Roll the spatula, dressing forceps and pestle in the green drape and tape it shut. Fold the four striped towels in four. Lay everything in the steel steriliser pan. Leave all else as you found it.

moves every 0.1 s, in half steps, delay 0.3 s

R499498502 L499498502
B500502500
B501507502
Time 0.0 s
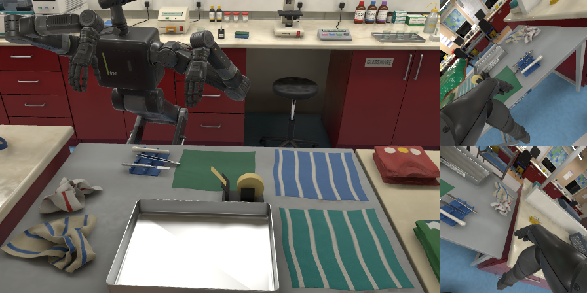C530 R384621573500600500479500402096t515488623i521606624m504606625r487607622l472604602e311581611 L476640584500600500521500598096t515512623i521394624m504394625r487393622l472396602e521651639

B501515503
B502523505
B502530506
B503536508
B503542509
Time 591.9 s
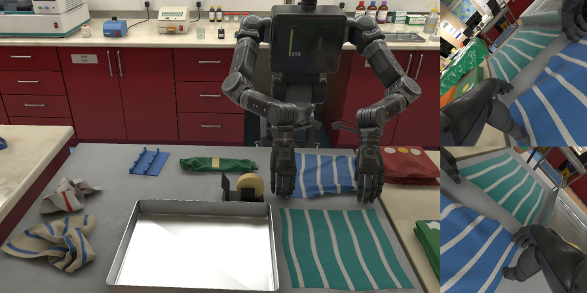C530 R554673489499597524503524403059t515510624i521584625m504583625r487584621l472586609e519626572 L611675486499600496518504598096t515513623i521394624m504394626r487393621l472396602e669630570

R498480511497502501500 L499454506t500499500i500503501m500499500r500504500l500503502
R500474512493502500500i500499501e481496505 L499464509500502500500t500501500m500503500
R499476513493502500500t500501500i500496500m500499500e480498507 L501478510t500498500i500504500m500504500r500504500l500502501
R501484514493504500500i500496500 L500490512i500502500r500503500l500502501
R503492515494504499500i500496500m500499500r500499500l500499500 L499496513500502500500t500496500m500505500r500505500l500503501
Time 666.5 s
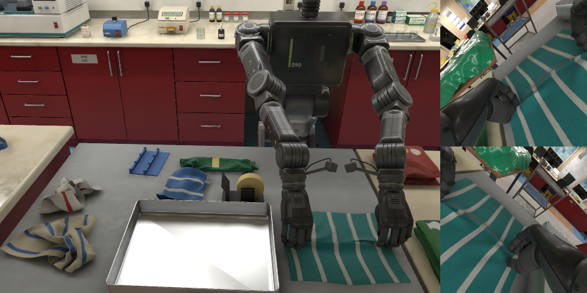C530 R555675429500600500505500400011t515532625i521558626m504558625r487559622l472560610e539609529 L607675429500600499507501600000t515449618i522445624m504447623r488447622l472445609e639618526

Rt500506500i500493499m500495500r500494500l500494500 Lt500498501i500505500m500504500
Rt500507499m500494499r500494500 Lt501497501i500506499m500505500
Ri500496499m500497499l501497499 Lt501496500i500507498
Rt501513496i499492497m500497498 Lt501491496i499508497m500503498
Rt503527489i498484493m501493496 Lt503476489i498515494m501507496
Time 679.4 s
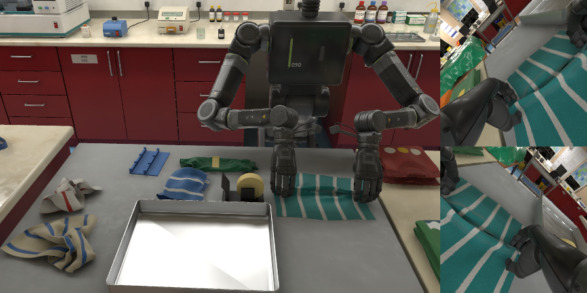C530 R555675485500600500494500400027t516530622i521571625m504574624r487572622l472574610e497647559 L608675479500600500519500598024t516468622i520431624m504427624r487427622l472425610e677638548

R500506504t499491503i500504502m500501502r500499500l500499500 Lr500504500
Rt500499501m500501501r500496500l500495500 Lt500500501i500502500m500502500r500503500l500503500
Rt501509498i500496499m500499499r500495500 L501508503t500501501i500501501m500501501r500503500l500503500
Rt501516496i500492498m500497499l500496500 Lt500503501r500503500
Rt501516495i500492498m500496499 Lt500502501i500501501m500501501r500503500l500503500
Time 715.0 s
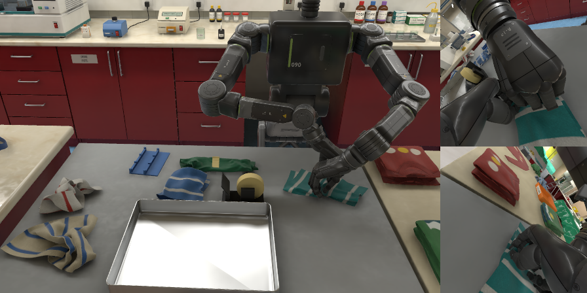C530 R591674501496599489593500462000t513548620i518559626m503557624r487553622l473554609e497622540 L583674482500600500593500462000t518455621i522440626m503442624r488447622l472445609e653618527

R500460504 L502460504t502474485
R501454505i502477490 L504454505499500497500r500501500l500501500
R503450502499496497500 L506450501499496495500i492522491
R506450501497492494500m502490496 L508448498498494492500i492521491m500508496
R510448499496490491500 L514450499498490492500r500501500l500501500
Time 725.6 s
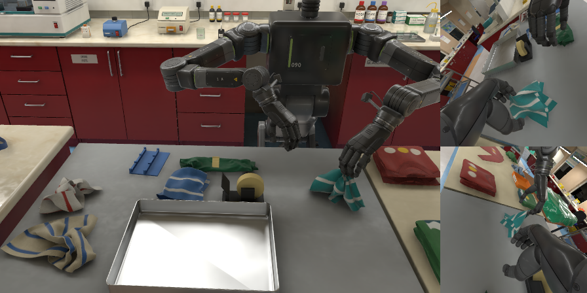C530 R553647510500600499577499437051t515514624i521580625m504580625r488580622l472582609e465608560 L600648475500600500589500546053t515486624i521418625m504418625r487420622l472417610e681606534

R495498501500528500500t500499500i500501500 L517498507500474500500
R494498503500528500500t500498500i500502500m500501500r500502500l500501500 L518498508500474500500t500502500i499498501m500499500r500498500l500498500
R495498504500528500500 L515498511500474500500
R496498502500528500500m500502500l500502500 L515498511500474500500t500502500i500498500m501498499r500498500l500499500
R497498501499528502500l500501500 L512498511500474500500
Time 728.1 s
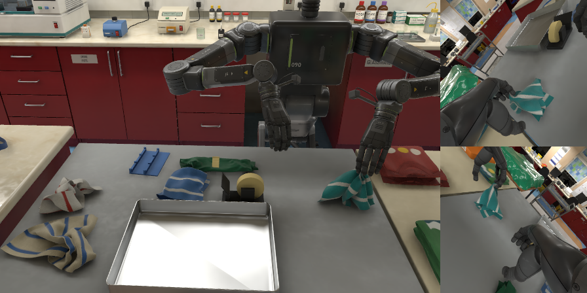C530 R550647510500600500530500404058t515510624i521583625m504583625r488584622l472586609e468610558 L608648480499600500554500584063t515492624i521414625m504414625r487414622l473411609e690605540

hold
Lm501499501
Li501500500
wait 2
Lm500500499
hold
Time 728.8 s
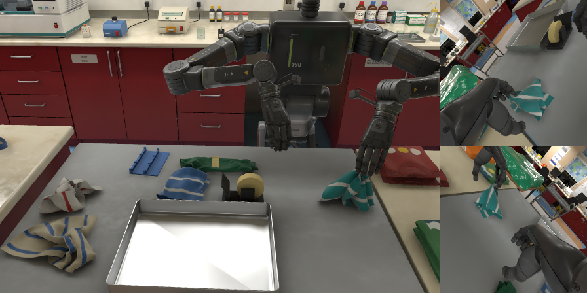C530 R550647510500600500530500404058t515510624i521583625m504583625r488584622l472586609e468610558 L608648480499600500554500584063t515492624i521414626m504414626r487414622l473411609e690605540

Li499499499
Lm499500500
hold
hold
hold
Li500501501
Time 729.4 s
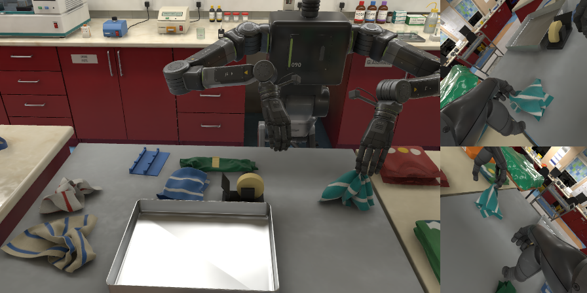C530 R550647510500600500530500404058t515510624i521583625m504583625r488584622l472586609e468610558 L608648480499600500554500584063t515492624i521414625m504414625r487414622l473411609e690605540

hold
hold
hold
Lm501500500
hold
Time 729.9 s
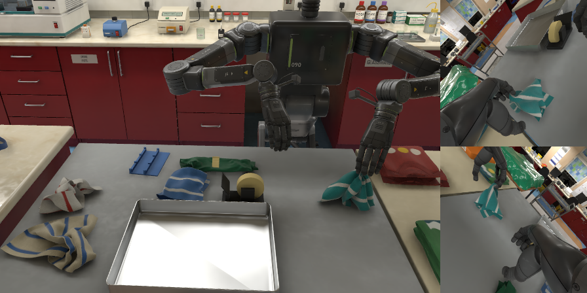C530 R550647510500600500530500404058t515510624i521583625m504583625r488584622l472586609e468610558 L608648480499600500554500584063t515492624i521414626m504414625r487414622l473411609e690605540

hold
Li500500499m500501500
hold
Lt500497500i500503500m500503500r500503500l500503500
L498498499t501495500m500501500r500506500l500506500
L498498496t500498500m500501500r500501500l500501500
L496498495r500504500l500502499
L496498495t500495500i500503500m500502500r500504500l500504500
L496496495t500499500i500502500r500501500l500499500
L496496495t500495500i500505500m500507500r500505500l500503500
L496498495t500496500i500505500m500505500r500505500
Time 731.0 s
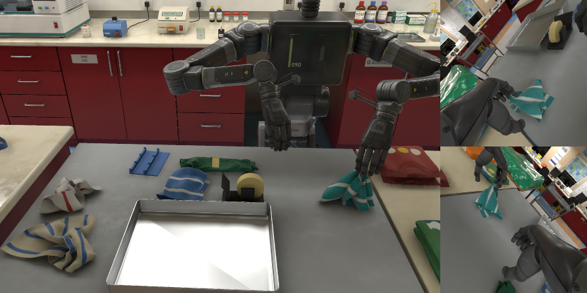C530 R550647510500600500530500404058t515510624i521583625m504583625r488584622l472586609e468610558 L608648479499600500554500584058t515489624i521417625m504416625r487418622l473415610e690605539

L496498495t500491500i500509500m500509500r500505500l500508500
L496498495t500496500i500505500m500505500r500505500l500503500
L496498495t500493500i500505500m500505500r500505500l500507500
L498498496t500497500i500505500m500505500r500505500l500503500
L498498496t500496500i500505500m500505500r500505500l500507500
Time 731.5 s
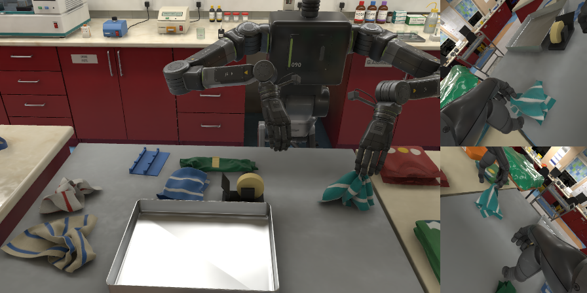C530 R550647510500600500530500404058t515510624i521583625m504583625r488584622l472586609e468610558 L607648477499600500554500584043t515482624i521424626m504424625r487425622l473422609e688605538

L496498495t500496500i500506500m500505500r500505500l500504500
L496498495t500491500i500506500m500505500r500505500l500504500
L496498495t500496500i500506500m500505500r500505500l500505500
L496496495t500495500i500506500m500505500r500505500l500505500
L496496495t500496500i500506500m500505500r500505500l500506500
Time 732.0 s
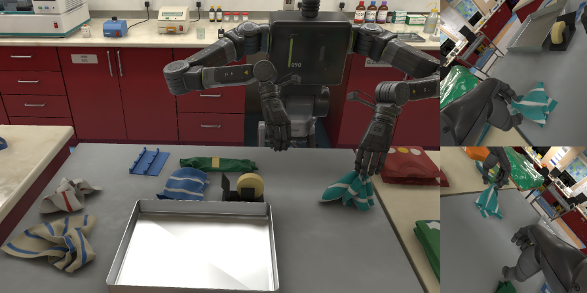C530 R550647510500600500530500404058t515510624i521583625m504583625r488584622l472586609e468610558 L606648476499600500554500584028t515475624i521432626m504432625r487433622l473430610e687606537

L498498496t500495500i499506500m500505500r500505500l500506500
L498498496t500495500i499507500m500505500r500505500l500506500
L498498496t500495500i500507500m500505500r500505500l500506500
Lt500495500i500508499m500505500r500505500l500506500e496492495
Lt500495500i500508498m500506500r500506500l500506500
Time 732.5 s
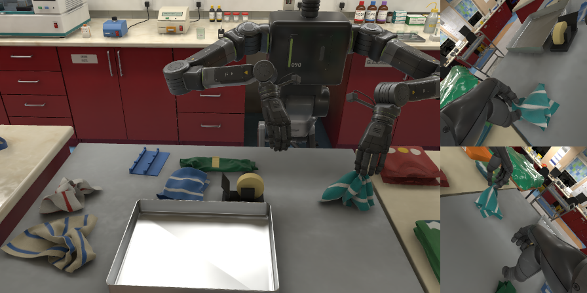C530 R550647510500600500530500404058t515510624i521583625m504583625r488584622l472586609e468610558 L605648474499600500554500584011t515467625i521441626m504440625r487441622l472438610e686606536

Lt500494500m500506500r500506500l500506499
Lt500492499m500506499r500506500l500505499
Lt500493498m500502499
Lt500487496i499508497m501503498
Lt501482494i499511496m501504498
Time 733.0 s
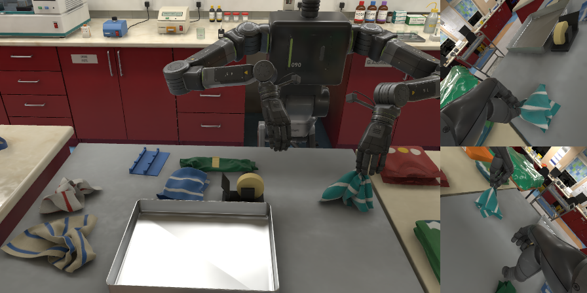C530 R550647510500600500530500404058t515510624i521583625m504583625r488584622l472586609e468610558 L605648473499600500554500584000t515463626i521449626m504448626r487450622l472448610e685605536

Lt501480493i498512496m501505498
hold
hold
Rt500498501i499503501m500497499
Rt500491501i497510501m501480490r500488497l501494500
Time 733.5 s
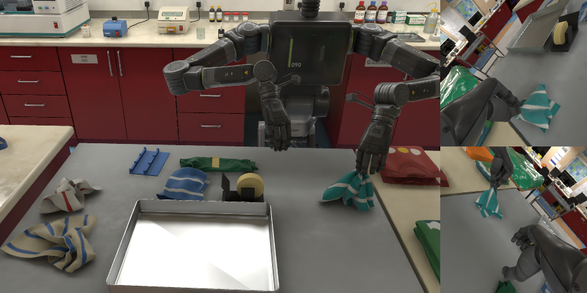C530 R550647510500600500530500404058t515510624i521583625m504583625r488584622l472586609e468610558 L605648473499600500554500584000t515461626i521448626m504449626r487453622l472451609e685605536

Rt500484500i496515500m502465472r501467482l504471495
Rt500482498i495516498m502467457r502458458l507455475
Rt501487498i497512498m502483466r502472454l506463455
Rt500493498m501495483l503484461
Rt500497499m500498493l500500478
Rm500500495
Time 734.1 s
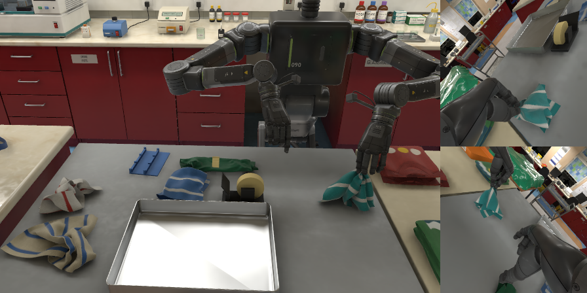C530 R550647510500600500530500404064t515495625i517599625m505548596r489549601l476554602e468610558 L605648473499600500554500584000t515461626i521448626m504449626r487453622l472451609e685605536

Rr500500498l500501497
Rr500501496l500500498
Rr500501496
Rr500500498
Rr500500499
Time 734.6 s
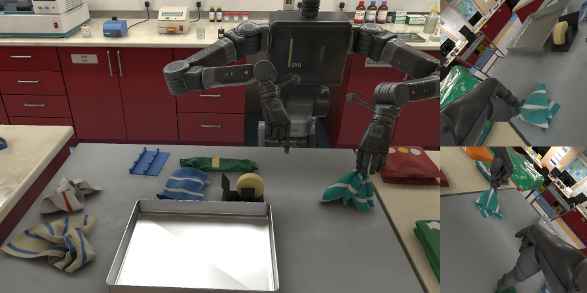C530 R550647510500600500530500404071t515488623i516604624m506543575r490539569l479539561e468610558 L605648473499600500554500584000t515461626i521448626m504449626r487453622l472451609e685605536

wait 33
R498496499501502498500t500502501i499500500 L501492503500498500500
R497496498500502496500 L500484504497498501500
R495494497501504491500 L499474506496496502500
R493492496501506487500t500503501i500498501 L499468506496496502500
R490488494501508482500 L498460508494496503500
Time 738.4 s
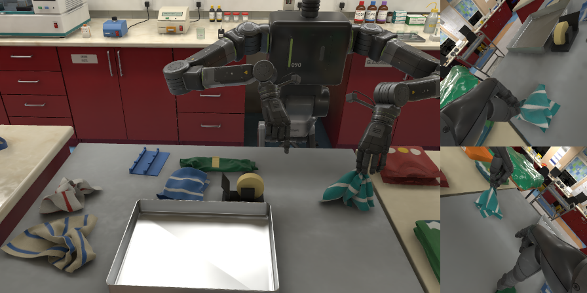C530 R550646510501600500529500404070t515488623i515604624m506543575r490540566l479539560e467610558 L605648473499600500553500585000t515461626i521448626m504449626r487453622l472451609e685604536

R487488490503510479500t500504501i500498501 L494452510492494502500
R487488490504510477500i500497501 L495448513491494504500
R487488490502512476500t500510502i500490502m500500498r500500498l500500499 L494450515493494505500
R487488490501512478500t500503500i500497500m500500499r500500499l501500500 L494452515493494505500
R487488490501512478500t500508501i500494501m500500499r500500499l500500499 L494452515491494504500
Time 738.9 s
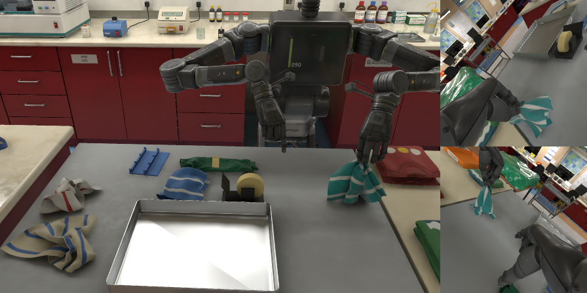C530 R548644507516599502522498402063t515494625i515600625m506543575r490540566l479539560e463610564 L603637475497600494549507587000t515461626i521448626m504449626r487453622l472451609e687601536

R487486490504510477500t500496499i500503499m500500501r500500501l500500501 L491452516491494504500
R489488491502510476500t500500499i500499499 L492454518491494504500
R489488491501510478500 L491456520490494506500e503482499
R489488491501510478500t500502499i500498499 L491456520488494505500
R487488490503512479500t500503500i500497500 L489456524488496505500
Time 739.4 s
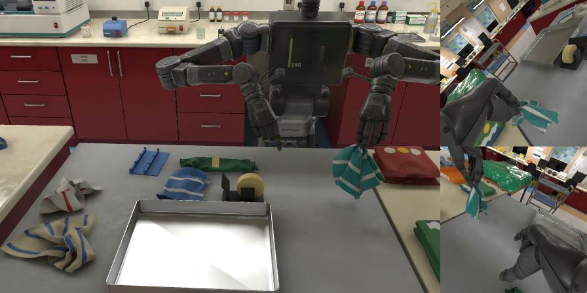C530 R545642505534594502513497401055t515499625i515595626m506543574r490540566l479539559e460610569 L602627478494599487545514588000t515461626i521448626m504449626r487453622l472451609e687599537

R487488490503512479500t500504501i500495501l500500499 L485456526488496505500
R489490491504510477500t500517500i501482500m500500498r500500498l500500498 L484458528487494506500
R489490491502510476500t500503500i500496500m501500500r499500500l501500500 L484460528489494507500
R490490494502510480500t500500499m500500501r500500501 L487466527490496506500
R491490495502508485500t500498500i500504500m500500501r500500501l500500501 L489470524491496504500
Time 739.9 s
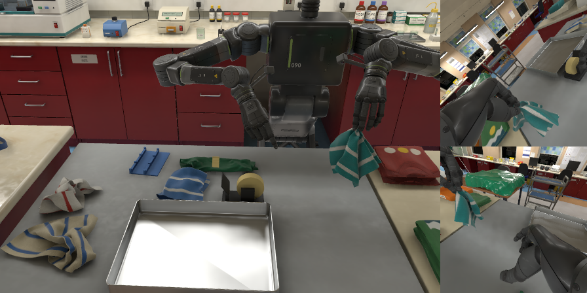C530 R543639502553585500503498400043t515506625i515585626m506544574r490540566l478539559e456609576 L598616483490596476539526588000t515461626i521448626m504449626r487453622l472451609e688595536

R495492497500506488500 L490476517
R497494498501504491500t500501500i500500499 L492482514496498502500
Ri500501500
R500498500
hold
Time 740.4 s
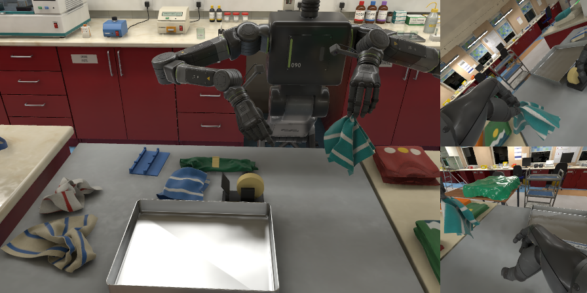C530 R541637500563578497497500400041t515508625i515585626m506544574r490540566l478539560e454609580 L595610487488594469536533587000t515461626i521448626m504449626r487453622l472451609e686594535

R502498501
hold
hold
hold
R503496502 L503498502
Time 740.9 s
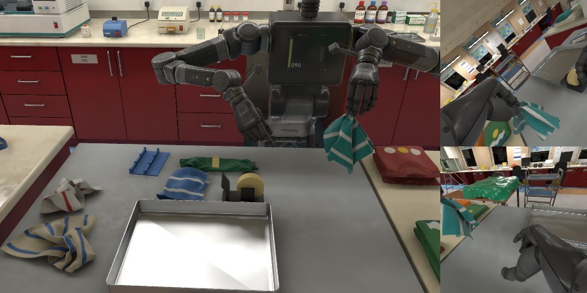C530 R541637500564577498496500400042t515508625i515586626m506544574r490540566l478539560e454609580 L594609488487594469535534587000t515461626i521448626m504449626r487453622l472451609e686593535

hold
hold
hold
hold
hold
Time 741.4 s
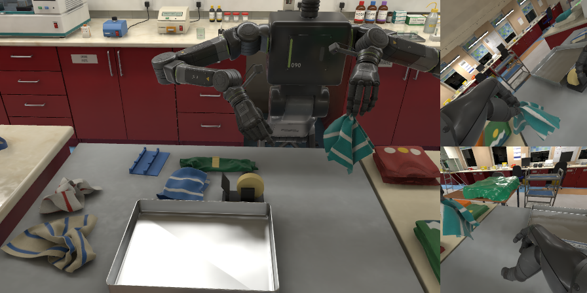C530 R541637500564577498496500400042t515508625i515586626m506544574r490540566l478539560e454609580 L595609488487594469535534587000t515461626i521448626m504449626r487453622l472451609e686593535

B498500500
B488500500
B473500500
B459499500
R501492514498500499500 B451499500
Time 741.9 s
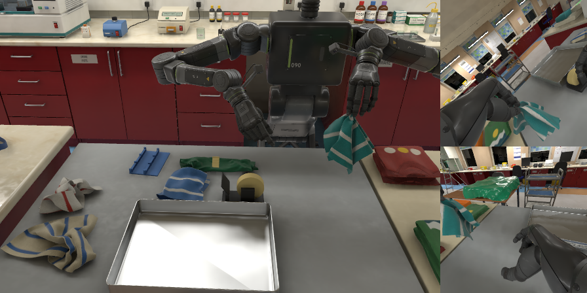C530 R541637500564577498496500400042t515508625i515586626m506544574r490540566l478539560e454609580 L595610488487594469535533587000t515461626i521448626m504449626r487453622l472451609e686593535

B449499501
R501500498 B455499501
L502504489500500500500 B469500500
B485500500
hold
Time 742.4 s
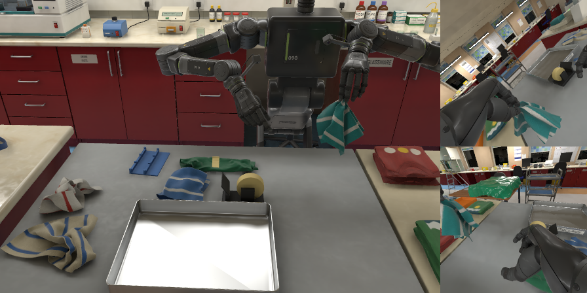C530 R542636525564577497497499400042t515508625i515586626m506544574r490540566l478539560e455609602 L595608514487594468535534587000t515461626i521448626m504449626r487453622l472451609e687593557

L502504489
hold
hold
hold
hold
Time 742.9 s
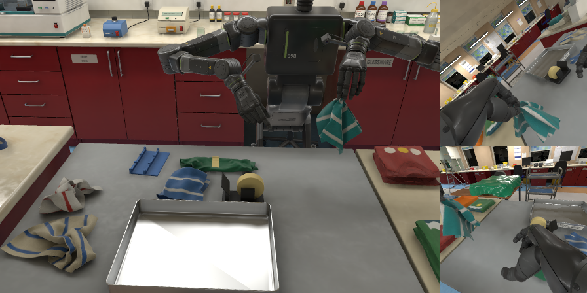C530 R542637529564577498496500400042t515508625i515586626m506544574r490540566l478539560e455609609 L596610517487594469535534587000t515461626i521448626m504449626r487453622l472451609e687594565

hold
hold
hold
R502498501
hold
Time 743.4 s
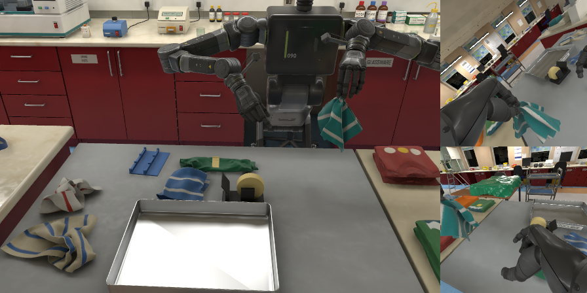C530 R542637530564577498496500400042t515508625i515586626m506544574r490540566l478539560e455609610 L596609518487594468535534587000t515461626i521448626m504449626r487453622l472451609e687593565

hold
hold
hold
hold
hold
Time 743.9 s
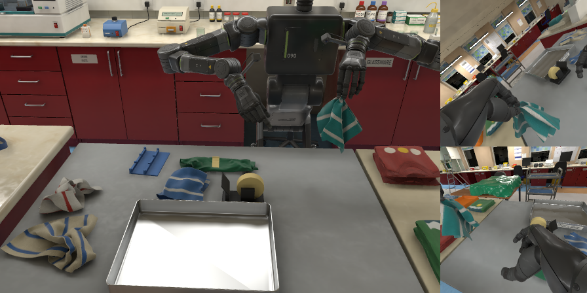C530 R542637530564577498496500400042t515508625i515586626m506544574r490540566l478539560e455609610 L596609518487594468535534587000t515461626i521448626m504449626r487453622l472451609e687594565

hold
hold
hold
hold
hold
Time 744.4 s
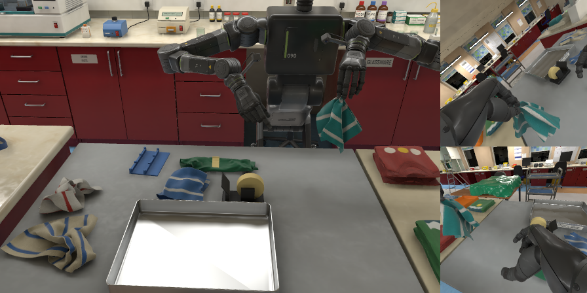C530 R542637530564577498497500400042t515508625i515586626m506544574r490540566l478539560e455609610 L596609518487594468535534587000t515461626i521448626m504449626r487453622l472451609e687594565

hold
hold
hold
hold
hold
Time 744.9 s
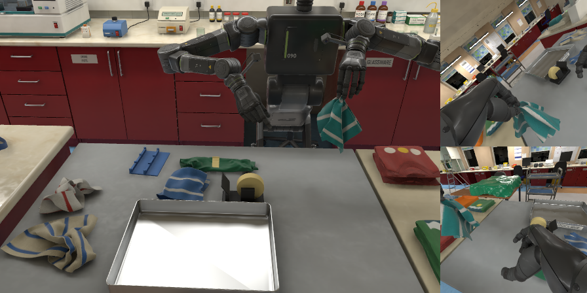C530 R542637530564577498497500400042t515508625i515586626m506544574r490540566l478539560e455609610 L596609518487594468535534587000t515461626i521448626m504449626r487453622l472451609e687594565

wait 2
Rt500499500i500501500
R507498504502502497500t500501500i500499500
R513500505502504492500t500507500i500493500m500500498r500500498l501500498
R520504505505504487500t500499500i500501500m499500500r500501500l501500500
R527506506508506482500t500509499i500491499m500500499r500500499l500500499
R533508507511508476500t499500500i500500499m500500501r500500501l500500501
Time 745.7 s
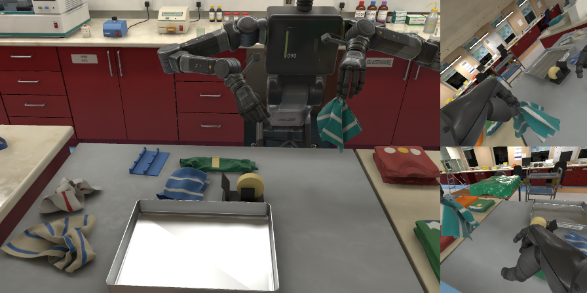C530 R542637530565576498496501400042t515508625i515586626m506544574r490540566l478539560e455609610 L596609518487594468535534587000t515461626i521448626m504449626r487453622l472451609e687594565

R539510509511510474500t500506499i500493499m501500500r500500499l500500499
R540512507511512472500t500499500i500501500m500500501r500500501l500500501
R540510507512512470500t500501500i500499500
R538510506512512470500
R536510505510512471500t500502500i500498500
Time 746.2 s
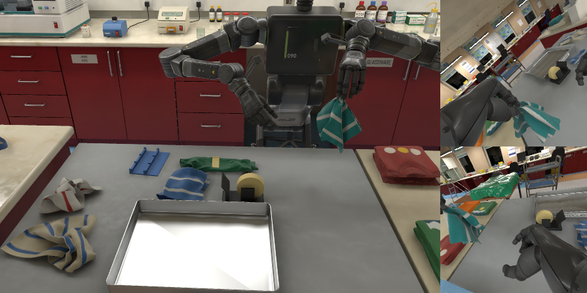C530 R549638531576565499491509401032t515514624i515579625m506544574r490540565l479539559e457613609 L596609518487594468535534587000t515461626i521448626m504449626r487453622l472451609e687594565

R535510504503514474500t500505500i500495500m500500499r500500499l501500499
R534510506496516479500t500502500i500498500m501500500r500500499l501500500
R534508506488520484500t500504500i500496500m500500499
R534508506482524487500t501509499i501491499m500500497r500500497l500500498
R535508504478526490500t500501500i500499500m499500500r500500501l499500500
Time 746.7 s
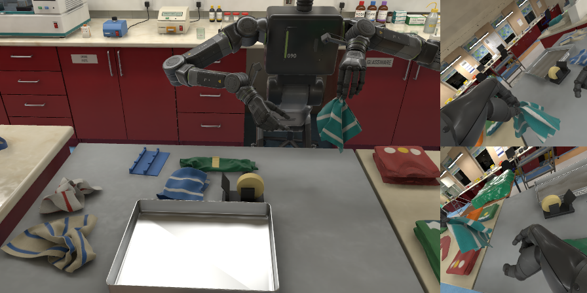C530 R559641532589545495484520403028t515517624i515577625m506544574r490540566l479539560e460622609 L596609518487594468535534587000t515461626i521448626m504449626r487453622l472451609e687594565

R533508503478526490500m500500502l500500501
R531506502478526490500i499504501m500500502r500500502e574594540
R530508501478526490500t499500500
R530508501478526490500t500506499i500495499m500500499r500500499l500500499
R530508501478526490500t500502500i500497500m500500501r500501500l500500499
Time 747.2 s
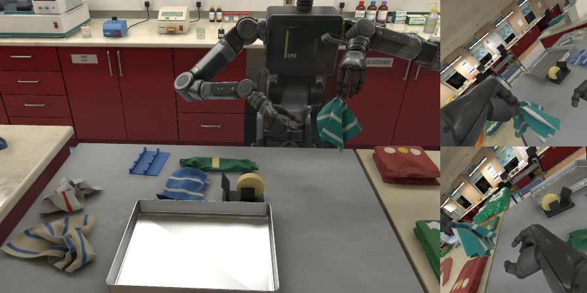C530 R567643532591532473468510406022t515521624i516573625m506543573r490540566l478539559e471643615 L596609518487594468535534587000t515461626i521448626m504449626r487453622l472451609e687594565

R528508500478526490500t500503500i500497500m500501500r500500499
R526508499478526490500t501507499i501493499m500500498r500500498l500500498
R522508499482524492500t500501500i500498500m500501500r500500501l500500501
R520506498485520494500i500501500m500500501r500500501e597530551
R514502496487514495500t499496501
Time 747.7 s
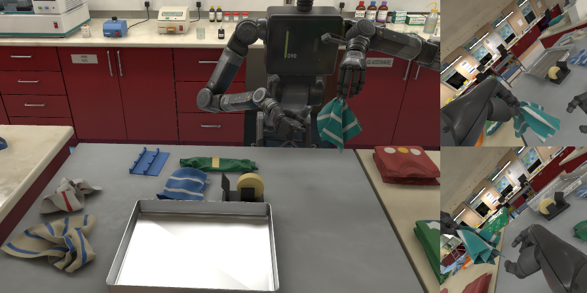C530 R574644531584517449449497414019t515523624i515571625m506543574r490540566l478539559e494663629 L596609518487594468535534587000t515461626i521448626m504449626r487453622l472451609e687594565

R508502498490510497500
hold
hold
R500498500
hold
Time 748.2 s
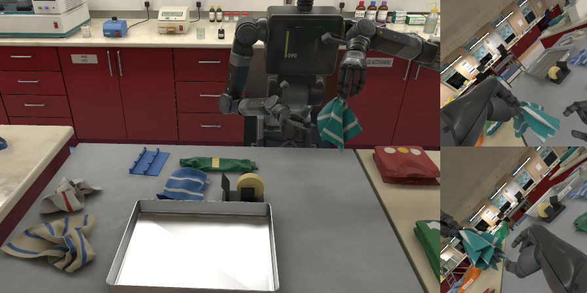C530 R578645529576506436436490424018t515523624i516570625m506544574r490540566l478539560e516671641 L596609518487594468535534587000t515461626i521448626m504449626r487453622l472451609e687593565

hold
hold
hold
R496498500
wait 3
R504500498
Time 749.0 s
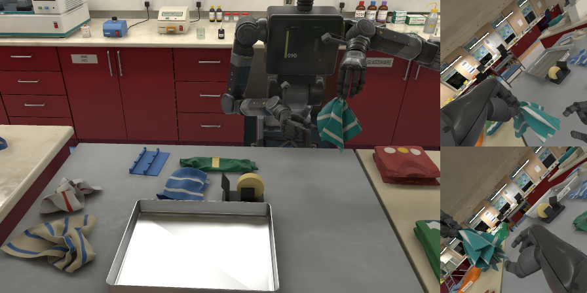C530 R578646529576505435436490424019t515523625i516570625m506544574r490540566l478539560e518671641 L596609518487594468535534587000t515461626i521448626m504449626r487453622l472451609e687593565

R507500495
R512500491
R515500486
R520500481
R524500479
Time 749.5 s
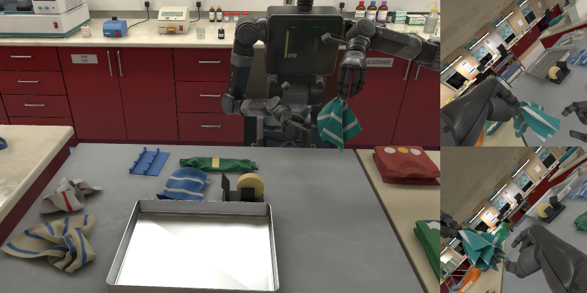C530 R579646528576505435436490424019t515523625i516570625m506544574r490540566l478539560e519671640 L596609518487594468535534587000t515461626i521448626m504449626r487453622l472451609e687593565

R525500477498502499500
R524500479t500501500i499499500
R521500480
R519500483
R513500489e508500482
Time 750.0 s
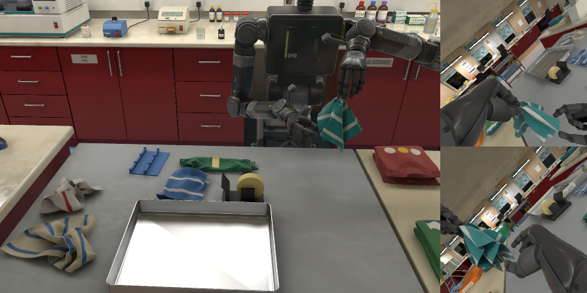C530 R584646523575505434435490425019t515523625i516570625m506544574r490540566l478539560e524672637 L596609518487594468535534587000t515461626i521448626m504449626r487453622l472451609e687593565

R508500493e501500487
R502498497e501500491
R501498498
hold
Rt500502500i500498500
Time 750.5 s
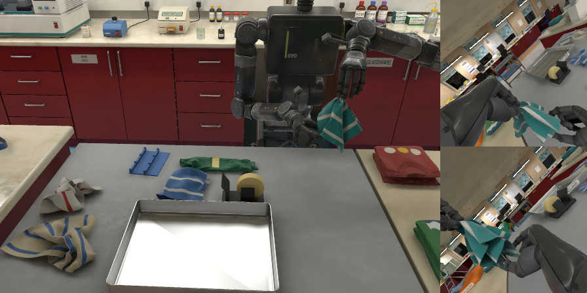C530 R588646520575504434435490425018t515524625i515569625m506544574r490540566l478539560e529672633 L596609518487594468535534587000t515461626i521448626m504449626r487453622l472451609e687594565

Rt500504499l501500499
Rt501509498i501493499m500500498r500500498l501500498
Rt500501500i500499500m500499500r499500500l501500500
Rt500504499i500496499m500500499r500500499l500500499
Rt499498501i499501501m500500501r500500501l500500501
Rt499500500i500499500
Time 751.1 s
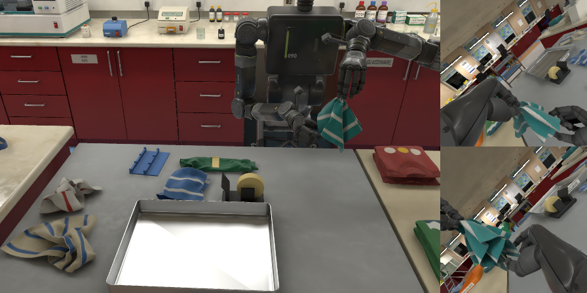C530 R588646520575505434435490425010t516530623i515565625m506544573r490540565l479539559e529672633 L596609518487594468535534587000t515461626i521448626m504449626r487453622l472451609e687594565

Rt500505499i501494499m500500499r500500499l500500499
Rt500503500i500496500m500500501r500500501l500500501
Ri500499500r500500501l501500500
Rt500498501i499502501r500500501l500500501
Rt500501500i500498500
Rt501506498i501493498m500500498r500500498l500500498
Rt500502500i500498500m500501500r500500499l501500500
Ri500500501r500500501
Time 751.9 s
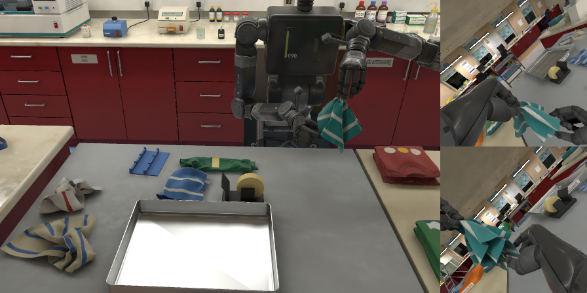C530 R588646520575505434435490425007t515532624i515563625m506543574r490540566l479539560e529672633 L596609518487594468535534587000t515461626i521448626m504449626r487453622l472451609e687594565

Ri500501501m500500501r500500501l500500501
Rt500505499i501494498m500500498r500500499l500500499
Rt500500501i500498500m500499500r500501500l499500500
Rt500503499i500496499m500500499r500500499l500500499
Rt500499501i500502501m500500501r500500501l500500501
Rt500502500i500499500l501500500
